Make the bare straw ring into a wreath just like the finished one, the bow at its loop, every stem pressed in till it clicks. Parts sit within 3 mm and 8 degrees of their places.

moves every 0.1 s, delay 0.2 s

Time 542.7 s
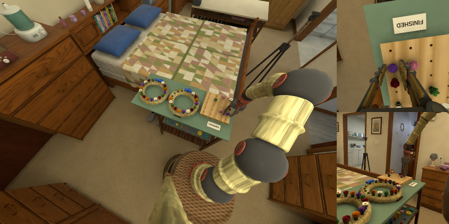C563 R626714353500600500413500549042e590563298

hold
hold
hold
hold
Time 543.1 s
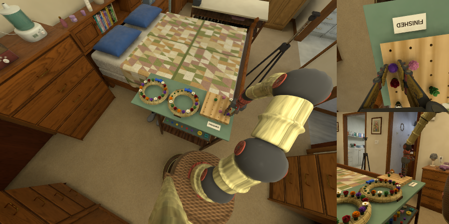C563 R626714353500600500413500549029e589563298

R499498499500500500494
R499494499
R499488499
R500480499
R499474499
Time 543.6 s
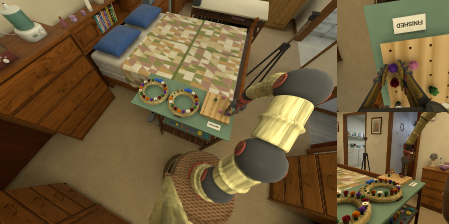C563 R626712353500600500413500549029e589562297

R494471501
R488472504
R478478508
R468483513
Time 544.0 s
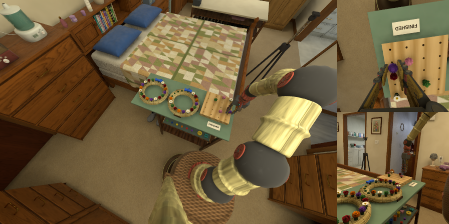C563 R624701354500600500413500549029e585556293

R457490517
R451495520
R447498520
R447498520
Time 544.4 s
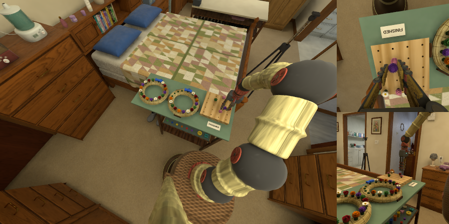C563 R608697361501600500413501549029e576553294

R448497520
R449498521
R449498521
R448498521500501501500
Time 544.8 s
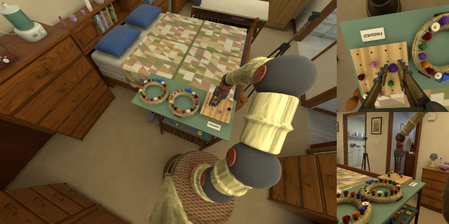C563 R586697370501600500413501549029e565553298

R448498520
R449498520
R449498520
R449497520
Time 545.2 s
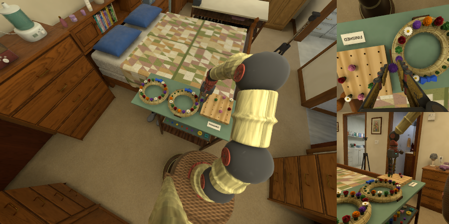C563 R564696379501600499413501550029e555555303

R449497521
R449497521
R449498520
R449498520
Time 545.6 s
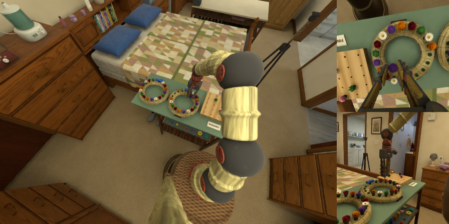C563 R542696389500600499413501550029e545558308

R449498520501501500500
R451497520
R458497517
R467498513
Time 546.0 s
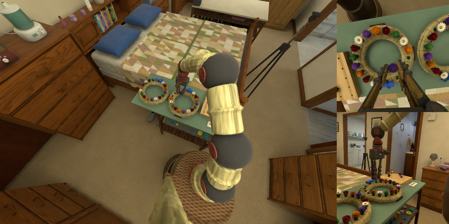C563 R521696398501600500414501551029e534564313

R479500508
R488502504
R495505501
R499507499
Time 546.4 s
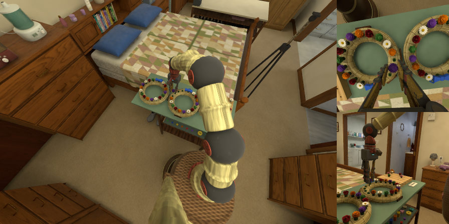C563 R510696402501600500414501551029e530568316

R500504499
hold
hold
hold
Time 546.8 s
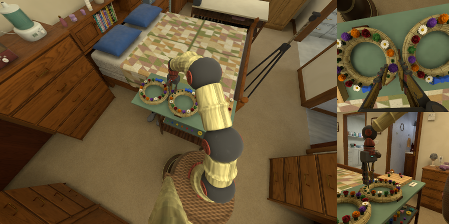C563 R510699402500600500414500551029e529569317

hold
hold
R503498498
hold
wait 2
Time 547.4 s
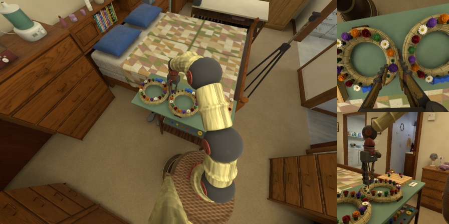C563 R510699402500600500414500551029e529569317

hold
R500507499
R500516498
R501520498
R501517499
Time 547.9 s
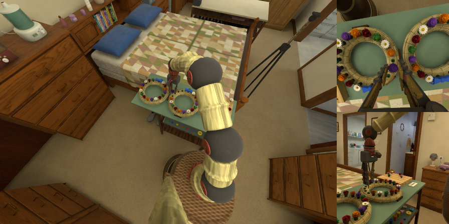C563 R510701402500600500414500551029e529571319

R501516498
R501515498
R501514498
R501512499
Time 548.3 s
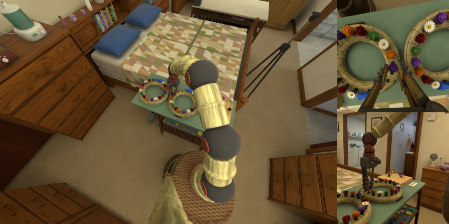C563 R510709402500600500414500551029e528575321

hold
R501502498
hold
hold
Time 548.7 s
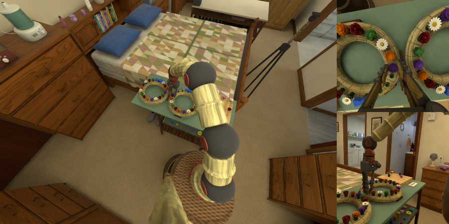C563 R510713403500600500414500551029e528577322

R501500499
R501499499500500500513
hold
hold
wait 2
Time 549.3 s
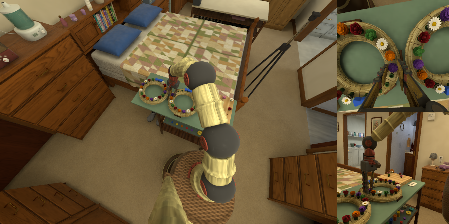C563 R510713403500600500414500551029e528577322

R500497498
hold
hold
R501497499
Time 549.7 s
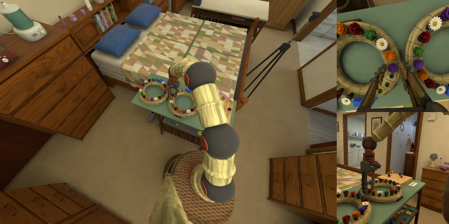C563 R510713402500600500414500551042e528577321

R501493499
R501488499
R500480499
R501476498
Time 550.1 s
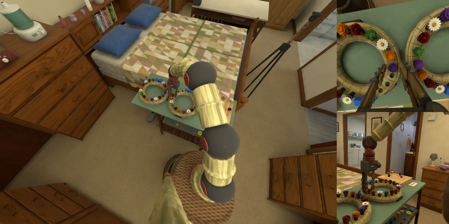C563 R510711402500600500414500551042e528576321

R506477498
R512481498
R523488497
R534494496
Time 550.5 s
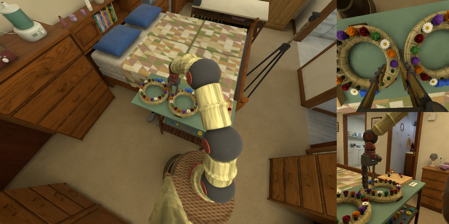C563 R512702402500600500414500551042e530570318

R545498494
R551498494
R554498493
R554498493500499500500
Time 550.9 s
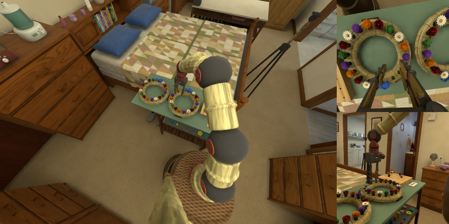C563 R529701400500600500414500551042e539567316

R554499493
R555499494
R555500493
R554499493
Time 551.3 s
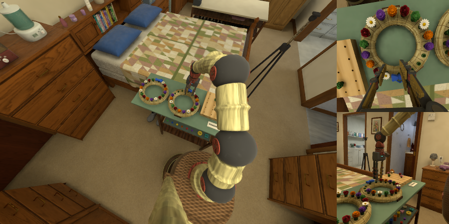C563 R552702398499600500413499550042e550566315

R554498494
R554498494
R554499494
R554499493
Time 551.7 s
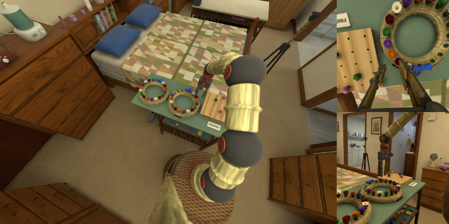C563 R575702395499600500413499550042e561566314

R554499493
R554499494
R554499494
R554499493
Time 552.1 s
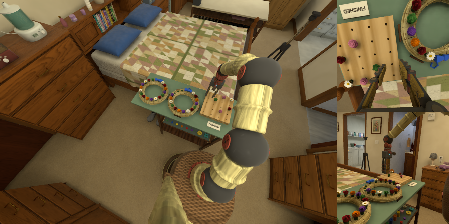C563 R597702393499600500413499550042e572568313

R554499493
R554498494500499499500
R554499494
R553499494
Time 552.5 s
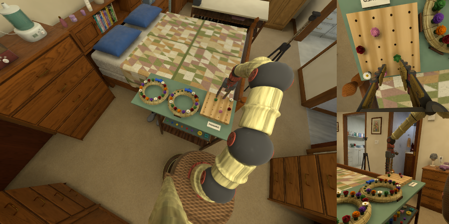C563 R617702390500600500413500550042e581570313

R545499495
R535498496
R522501496
R513504497
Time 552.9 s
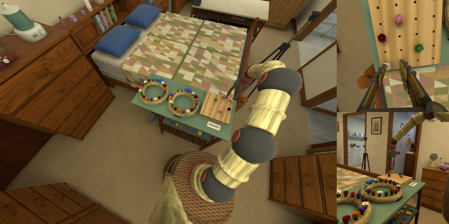C563 R639703388500600500413500549042e593576312

R505505499
R500506500500500500500
R498504500
hold
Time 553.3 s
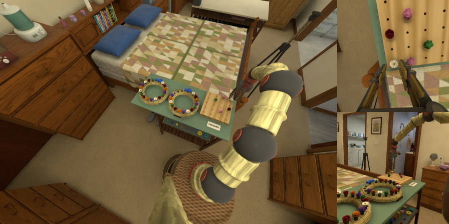C563 R643705388500600500413500549042e596579312

hold
hold
Re502501505
hold
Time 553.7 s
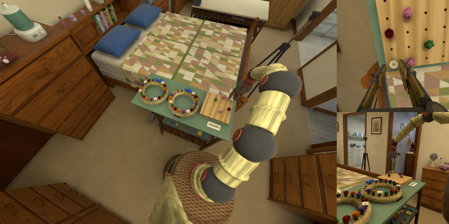C563 R643706388500600500413500549042e596579313

R499503499
R499512499
R499518498
R499518499
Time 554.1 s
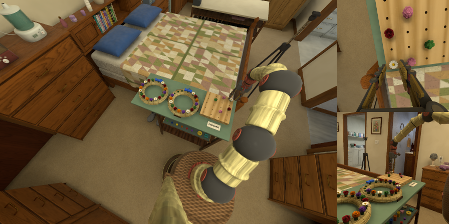C563 R643708388500600500413500549042e596580314

R499511499
hold
hold
hold
